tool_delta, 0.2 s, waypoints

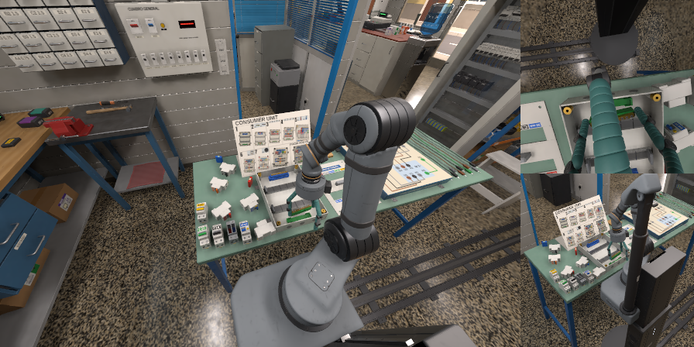R 189 656 368, 7 98 -18, -63 -10 -77, 116. Base. Camera 733, 0 73 68, 100 0 0

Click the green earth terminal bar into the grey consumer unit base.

R502511502498500509491
